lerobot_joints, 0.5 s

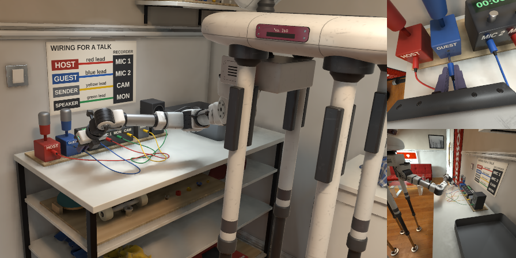R joints 28 68 -88 106 -154 85 74, 830 214 60, 70 1 -71, 1 -100 0, 14. Torso joints 636. Base. Camera -467 974 600, 65 -71 -29, -73 -69 5
{"j1.pos": 28.2, "j2.pos": 68.3, "j3.pos": -88.0, "j4.pos": 105.6, "j5.pos": -153.6, "j6.pos": 84.7, "j7.pos": 74.2, "grip.pos": 12, "t1.pos": 635.6, "forward.pos": 0.0, "left.pos": 0.0, "turn_left.pos": 0.0}

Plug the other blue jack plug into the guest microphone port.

{"j1.pos": 26.3, "j2.pos": 69.0, "j3.pos": -86.6, "j4.pos": 99.7, "j5.pos": -152.5, "j6.pos": 81.3, "j7.pos": 71.8, "grip.pos": 0, "t1.pos": 635.6, "forward.pos": 0.0, "left.pos": 0.0, "turn_left.pos": 0.0}
